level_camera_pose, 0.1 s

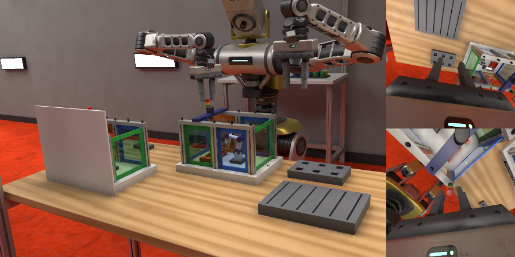R 36 243 1450, 0 100 0, -90 0 -44, 30. L 275 161 1082, 0 100 0, -82 0 57, 38. Base. Camera 477, -2 24 97, 100 7 0
R509561612500600500410500456030 L569540521500600500418500557038 B500500500

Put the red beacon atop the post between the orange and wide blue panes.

R506554614500600500410500456030
